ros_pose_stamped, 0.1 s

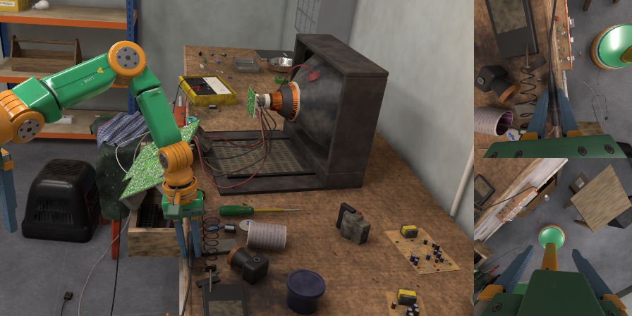R 279 6 290, 0 0 -100, 0 -100 0, 80. L 282 420 31, 15 8 -98, -73 -66 -17, 18. Camera 840 -201 706, -53 71 -47, 77 63 8
right_pose: {position: {x: 0.2791, y: 0.0064, z: 0.2905}, orientation: {x: 1.000, y: 0.000, z: -0.001, w: 0.001}}
right_gripper: {position: 0.0800}
left_pose: {position: {x: 0.2823, y: 0.4198, z: 0.0312}, orientation: {x: -0.909, y: 0.407, z: -0.054, w: 0.070}}
left_gripper: {position: 0.0179}

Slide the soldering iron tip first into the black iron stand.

right_pose: {position: {x: 0.2789, y: 0.0060, z: 0.2907}, orientation: {x: 1.000, y: 0.000, z: 0.000, w: 0.000}}
left_pose: {position: {x: 0.2782, y: 0.4164, z: 0.0724}, orientation: {x: -0.908, y: 0.409, z: -0.053, w: 0.070}}
left_gripper: {position: 0.0000}
